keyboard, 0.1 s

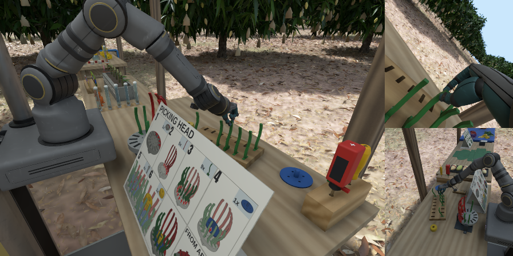R 142 341 703, 22 95 24, 65 -33 68, 0, tips 13 33 105, 13 49 105, 6 37 61. Base. Camera 479, 0 46 89, 100 0 0

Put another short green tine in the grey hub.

> a4 r15 s6 q2 middle 0 0 -1
